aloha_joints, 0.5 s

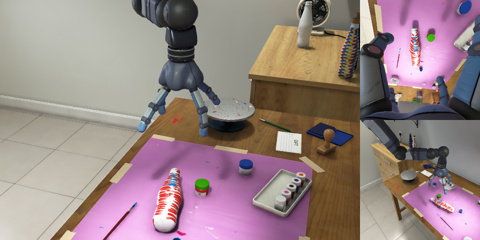R joints -75 27 76 1 -102 -21, 118 442 218, 0 2 -100, -10 100 2, 138, tips 0 -77 147, 114 0 129, 0 77 147, -114 0 129. Torso joints 553. Base. Camera 609 1167 663, -50 -74 -45, -83 56 0
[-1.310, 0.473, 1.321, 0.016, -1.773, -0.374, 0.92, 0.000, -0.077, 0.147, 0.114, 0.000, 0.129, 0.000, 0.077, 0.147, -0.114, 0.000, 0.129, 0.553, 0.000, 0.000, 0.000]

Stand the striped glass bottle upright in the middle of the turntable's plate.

[-1.326, 0.288, 1.431, 0.074, -1.625, -0.746, 0.71, 0.000, -0.064, 0.147, 0.114, 0.000, 0.129, 0.000, 0.057, 0.147, -0.114, 0.000, 0.129, 0.553, 0.000, 0.000, 0.000]
